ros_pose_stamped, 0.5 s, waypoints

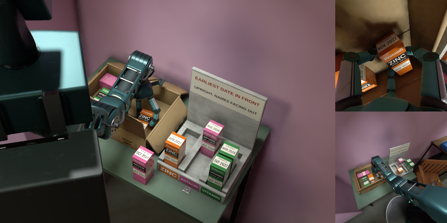R 442 -256 823, -40 6 -92, -91 8 40, 59, tips 0 -36 151, 37 21 152, -31 18 151. Camera -524 -100 2002, 63 -17 -76, -22 -98 3
pose: {position: {x: 0.4416, y: -0.2564, z: 0.8226}, orientation: {x: 0.660, y: -0.722, z: -0.160, w: 0.128}}
gripper: {position: 0.0590}
thumb: {thumb_x: 0.0000, thumb_y: -0.0357, thumb_z: 0.1513}
index: {index_x: 0.0367, index_y: 0.0212, index_z: 0.1525}
middle: {middle_x: -0.0306, middle_y: 0.0176, middle_z: 0.1512}

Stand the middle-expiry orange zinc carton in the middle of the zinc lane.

pose: {position: {x: 0.4418, y: -0.2564, z: 0.8366}, orientation: {x: 0.660, y: -0.722, z: -0.159, w: 0.129}}
gripper: {position: 0.0415}
thumb: {thumb_x: 0.0000, thumb_y: -0.0273, thumb_z: 0.1496}
index: {index_x: 0.0206, index_y: 0.0121, index_z: 0.1485}
middle: {middle_x: -0.0207, middle_y: 0.0119, middle_z: 0.1484}
